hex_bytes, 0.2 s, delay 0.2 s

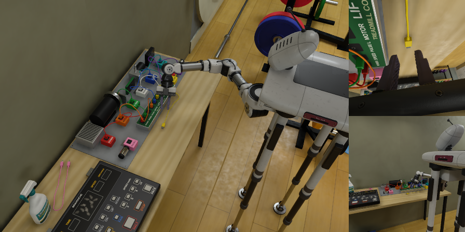R 7 1477 1369, -5 80 -60, 100 0 -9, 27. Base. Camera 2415, 3 75 66, 100 -4 0

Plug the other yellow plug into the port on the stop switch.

80A8138568257CC827C1C800800800
